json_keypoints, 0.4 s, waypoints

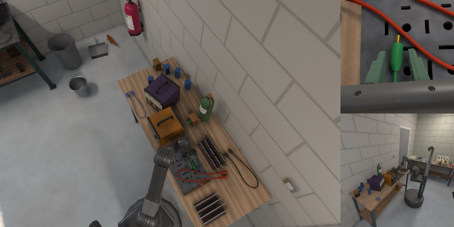R 536 80 37, -10 -59 -80, -99 17 0, 34. Base. Camera 142 -161 1793, 28 35 -90, 76 -65 -2
{"arm": {"points": [548.6, 151.3, 132.9, 562.5, 75.5, 37.1, 509.8, 84.5, 37.3]}, "base": [0.0, 0.0, 0.000]}

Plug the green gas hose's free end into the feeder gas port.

{"arm": {"points": [548.7, 150.9, 132.7, 545.9, 78.0, 36.9, 526.2, 81.4, 37.0]}, "base": [0.2, 0.0, 0.000]}
